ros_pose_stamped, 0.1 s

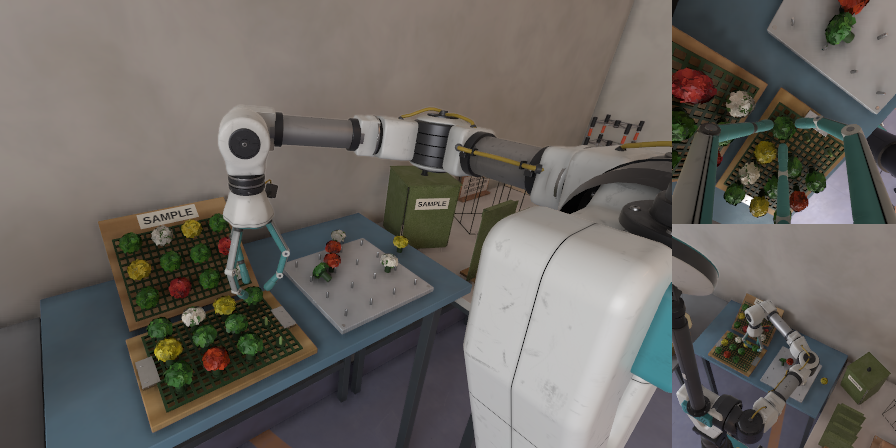R 528 84 888, 0 0 -100, -100 -8 0, 38, tips 0 -25 197, 23 13 199, -23 11 198. Base. Camera -32 310 1345, 71 -53 -47, -57 -82 6
pose: {position: {x: 0.5278, y: 0.0837, z: 0.8877}, orientation: {x: 0.736, y: -0.677, z: -0.001, w: 0.000}}
gripper: {position: 0.0383}
thumb: {thumb_x: 0.0000, thumb_y: -0.0250, thumb_z: 0.1969}
index: {index_x: 0.0232, index_y: 0.0126, index_z: 0.1989}
middle: {middle_x: -0.0226, middle_y: 0.0113, middle_z: 0.1980}
base: {forward: 0.0000, left: 0.0000, turn_left: 0.000}

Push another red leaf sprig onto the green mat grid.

pose: {position: {x: 0.5291, y: 0.0808, z: 0.9088}, orientation: {x: 0.742, y: -0.670, z: -0.001, w: 0.000}}
gripper: {position: 0.0490}
thumb: {thumb_x: 0.0000, thumb_y: -0.0310, thumb_z: 0.1989}
index: {index_x: 0.0282, index_y: 0.0156, index_z: 0.1989}
middle: {middle_x: -0.0276, middle_y: 0.0153, middle_z: 0.1990}
base: {forward: -0.0001, left: -0.0001, turn_left: 0.000}
